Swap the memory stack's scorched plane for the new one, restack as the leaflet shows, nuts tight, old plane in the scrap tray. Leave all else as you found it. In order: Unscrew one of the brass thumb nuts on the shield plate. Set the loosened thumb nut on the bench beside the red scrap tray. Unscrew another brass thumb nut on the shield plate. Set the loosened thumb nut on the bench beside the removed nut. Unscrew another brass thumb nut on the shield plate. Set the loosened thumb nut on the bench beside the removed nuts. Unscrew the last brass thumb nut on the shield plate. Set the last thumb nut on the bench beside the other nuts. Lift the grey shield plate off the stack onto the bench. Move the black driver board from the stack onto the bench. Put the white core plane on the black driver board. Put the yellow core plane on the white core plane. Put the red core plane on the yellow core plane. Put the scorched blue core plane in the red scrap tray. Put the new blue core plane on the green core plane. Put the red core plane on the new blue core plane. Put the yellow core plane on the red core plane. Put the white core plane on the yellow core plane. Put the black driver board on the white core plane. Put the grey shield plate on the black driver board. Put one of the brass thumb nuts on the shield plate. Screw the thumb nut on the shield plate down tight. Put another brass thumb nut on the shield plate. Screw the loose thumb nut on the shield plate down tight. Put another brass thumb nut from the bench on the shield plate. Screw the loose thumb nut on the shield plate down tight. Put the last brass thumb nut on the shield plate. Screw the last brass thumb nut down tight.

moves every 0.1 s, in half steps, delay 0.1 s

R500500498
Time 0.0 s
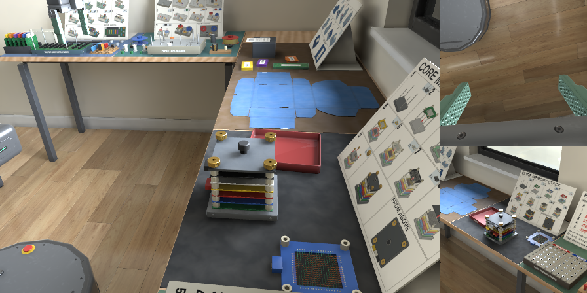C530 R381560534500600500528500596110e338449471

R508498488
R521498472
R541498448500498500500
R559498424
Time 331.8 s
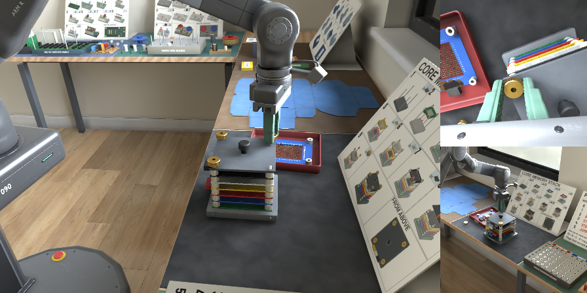C530 R521592421500600500440500420024e443485433

R498498498500618500500
R498498500500618500500
R498498500500620500500
R500498500500620500500
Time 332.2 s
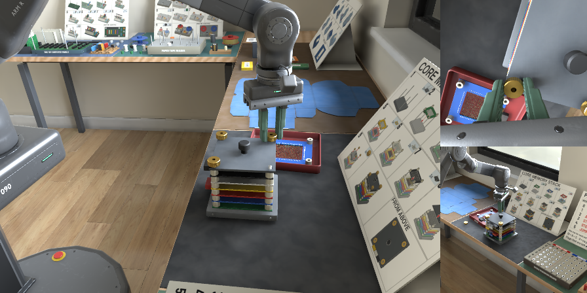C530 R521592421500600500400500498024e443485433

R500498498500618500500
R500498498500618500500
R500498498500618500500
R500498500500618500500
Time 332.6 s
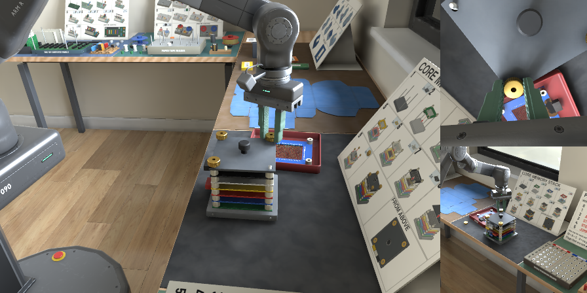C530 R521592421500600500428500569024e443485433

R500498500500620500500
R500498498500620500500
R500498498500620500500
R500498498500620500500
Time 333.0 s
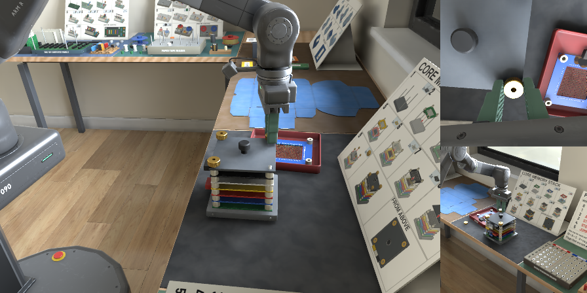C530 R521592421500600500508500600024e443485433

R498498498500620500500
R498498500500620500500
R498498500500620500500
R498498500500620500500
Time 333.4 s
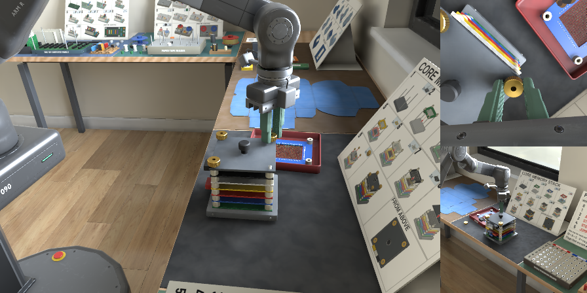C530 R521592420500600500589500546023e443485433

R498498500500622500500
R498498500500622500500
R500498500500620498500
R500498498498620500500
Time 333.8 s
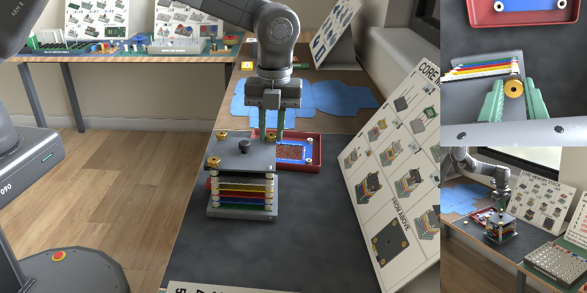C530 R521592421500600500595501470024e443485433

R500498498500622500500
R500500498500612498500
R498500498500572500500
hold
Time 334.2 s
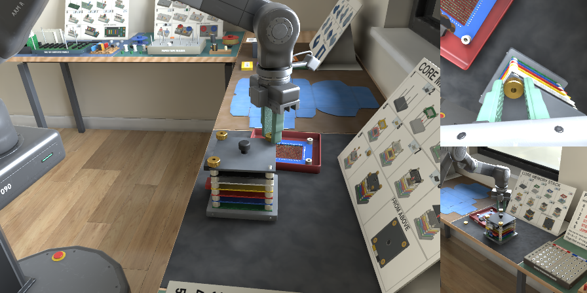C530 R521592421500600500538500408024e443485433

R498498498500506500500
hold
hold
R498498498500498500512
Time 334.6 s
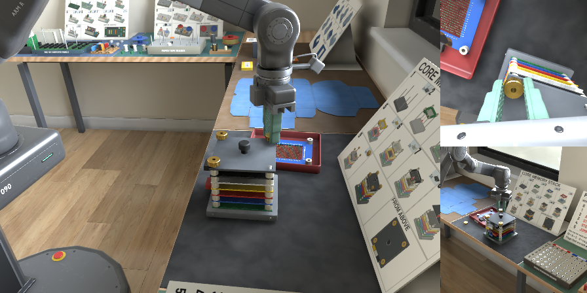C530 R521592421500600500527500404023e443485433

hold
hold
hold
hold
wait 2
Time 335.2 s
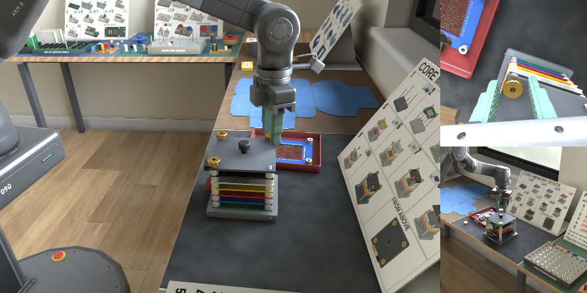C530 R521592421500600500527500404035e443485433

hold
R498500500
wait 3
R498480500
R496462503
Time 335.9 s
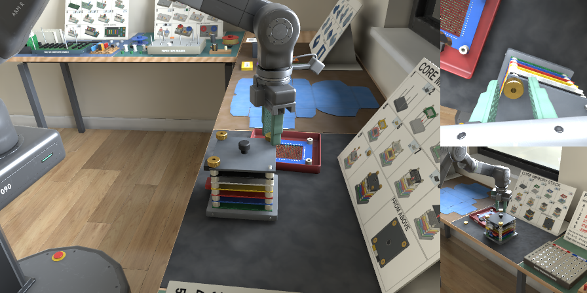C530 R521591421500600500527500404035e442484433

R489458516500492500500
R480468536500480500500
R469492563500466500500
R460518582500456500500
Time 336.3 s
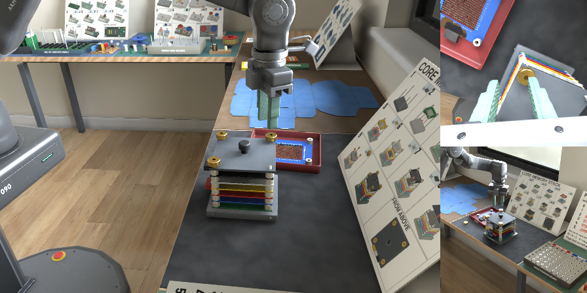C530 R517585429500600500541500409035e438479437

R456530593500452500500
R452532596500450500500
R452532596500450500500
R454534596502450500500
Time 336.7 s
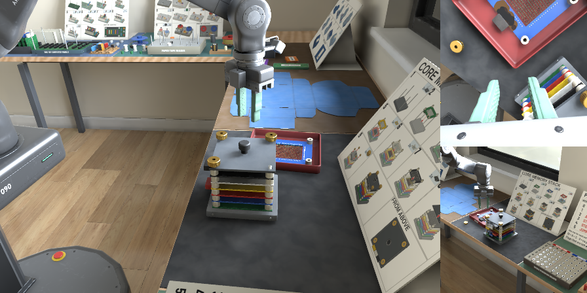C530 R509592447500600499569500427035e435478445

R456540591502448500500
R459550585500446500500
R467566565500444500500
R478578545502446500500
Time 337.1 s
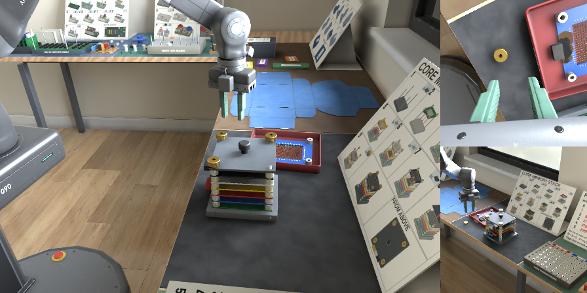C530 R501602467500600499592500460035e433479457

R488566523502460500500
R493544507500478500500
R496518501500490500500
R498504498
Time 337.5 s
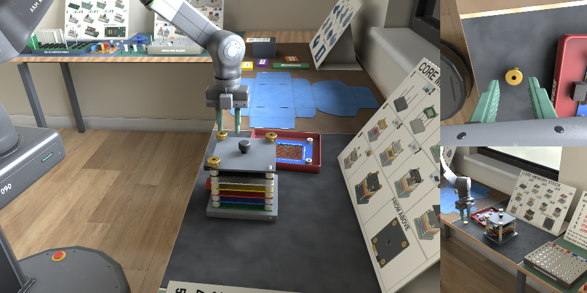C530 R499615472500600499599500486035e437487463

hold
hold
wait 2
R500512500
R500528502
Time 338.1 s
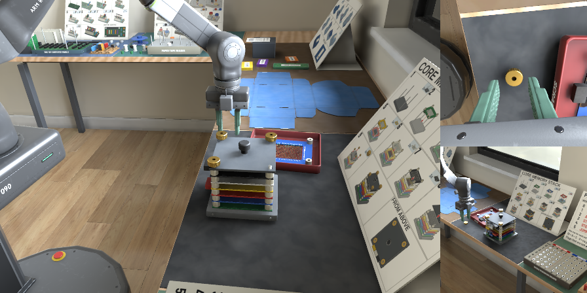C530 R499615472500600500599500486035e438488463

R498534502
R498528500
R498516498
hold
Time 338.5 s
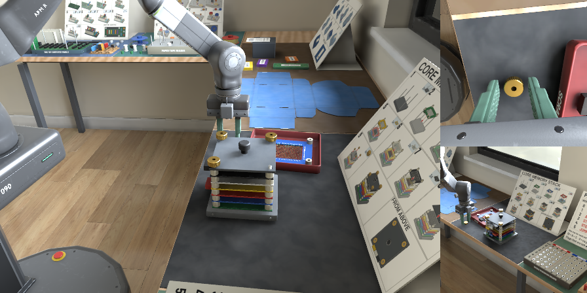C530 R499622472500600500599500486035e440492464

hold
R498498498500500500465
hold
hold
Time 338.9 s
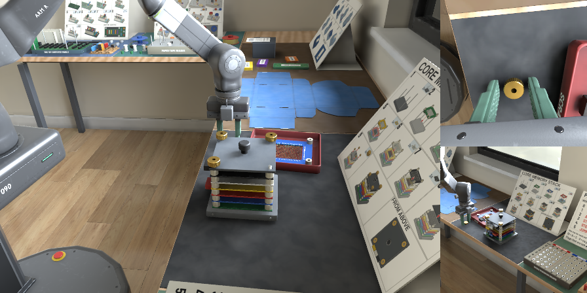C530 R499623472500600500599500486024e440492464

hold
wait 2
R498488500502496500500
R498476498502488500500
R499456496500464500500
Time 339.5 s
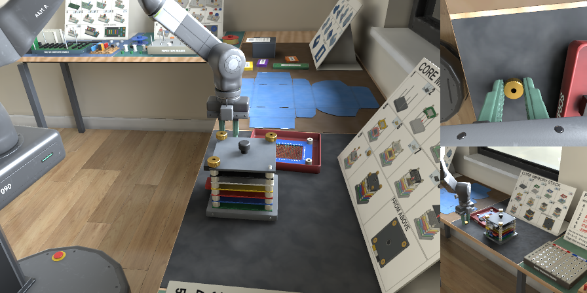C530 R499622472500600500599500487023e440492464

R501436494500440500500
R502418487500416500500
R502410479500400500500
R505410471500394500500
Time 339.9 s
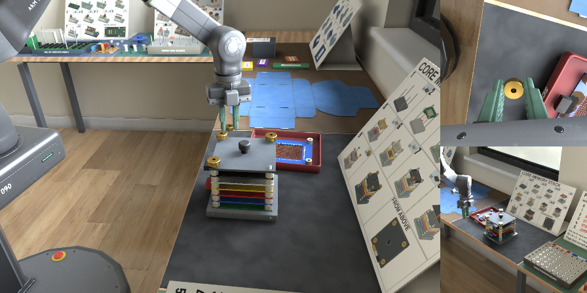C530 R499609471500600500596500529023e435484461

R507416462500392500500
R510424453500390500500
R512432445500390500500
R515438436500392500500
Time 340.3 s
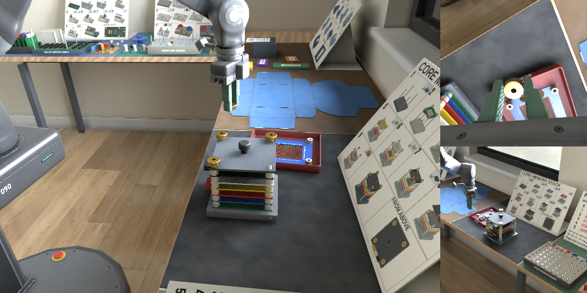C530 R501589461500600500534500594023e428473452

R517446428500392500500
R519454417500390500500
R520460411500390500500
R523464402500390498500
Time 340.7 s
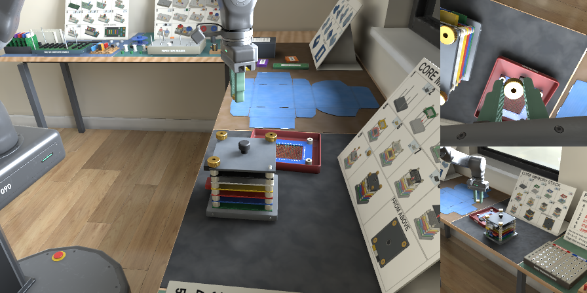C530 R505578445500600501454499589023e427470442

R524470398500392498500
R523472394498392500500
R523474394498390500500
R526474396500390498500
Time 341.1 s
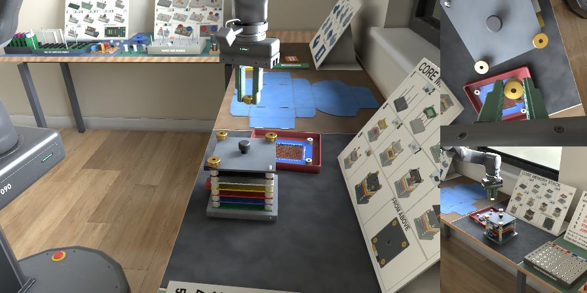C530 R510573425499600500407499537023e429470434

R524476398500390498500
R520490407500390500500
R519510423500392500500
R514534445500396498500
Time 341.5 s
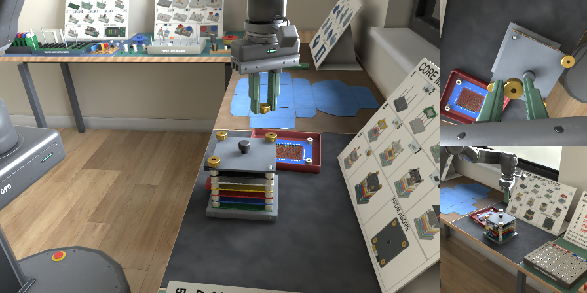C530 R516569401499600500415500447023e434475422

R506550464500404498500
R501546484500428500500
R499534494500456500500
R500516498500478498500
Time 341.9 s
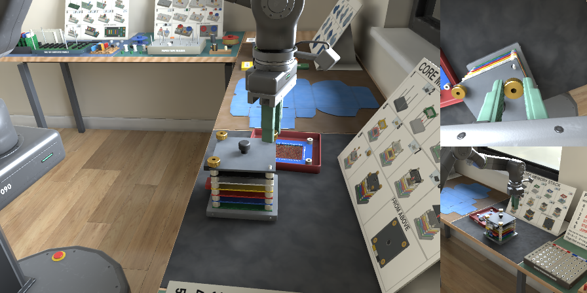C530 R517579394500600500461500408023e438479419

R498504500
R498498500500500500500
R498498500
hold
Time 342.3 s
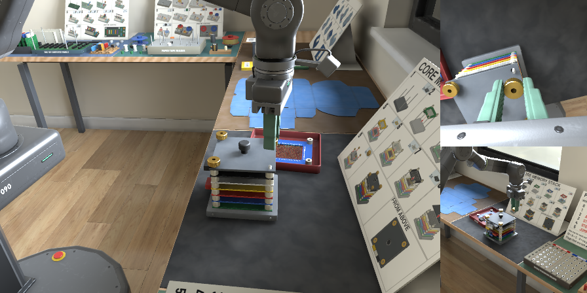C530 R517580394500600500467500406023e438480419

R498500500
R498512500
R498528500
R498542498
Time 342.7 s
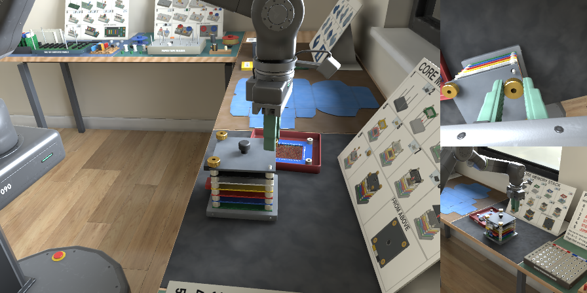C530 R517582394500600500467500406023e439481419

R498546498
R498536498
R498520500500508498500
R498508500500550500500
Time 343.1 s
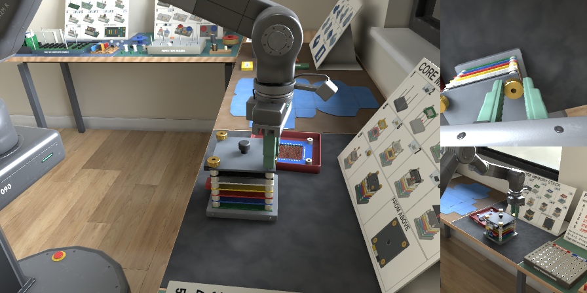C530 R517591394500600500467500406023e442484419

R496500501500594500500
R496500501500614500500
R498500500500618500500
R498500500500618500500
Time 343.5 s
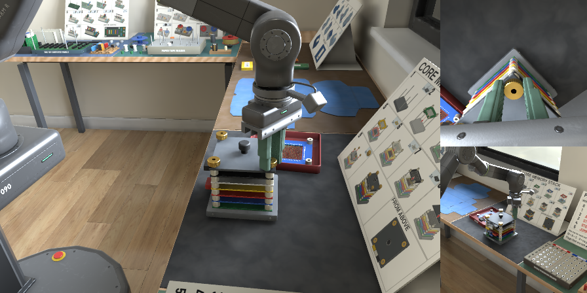C530 R517592393500600500414500449023e442484419

R498500500500618500500
R498500502500620500500
R498500502500620500500
R500500502500618500500
